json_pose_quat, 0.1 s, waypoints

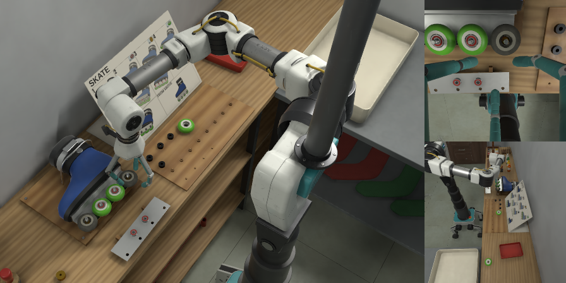R 455 45 128, 0 0 -100, -51 -86 0, 60, tips 0 -37 200, 32 19 199, -31 18 199. Base. Camera -178 689 1487, 30 -52 -80, -84 -55 4
{"arm": {"position": [0.455, 0.045, 0.128], "rotation": [0.002, -0.965, 0.264, -0.001], "gripper": 0.060, "thumb": [0.000, -0.037, 0.200], "index": [0.032, 0.019, 0.199], "middle": [-0.031, 0.018, 0.199]}, "base": [0.000, 0.000, 0.000]}

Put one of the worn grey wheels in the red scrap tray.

{"arm": {"position": [0.466, 0.041, 0.130], "rotation": [0.001, -0.964, 0.264, 0.001], "gripper": 0.062, "index": [0.032, 0.019, 0.200], "middle": [-0.032, 0.018, 0.199]}}
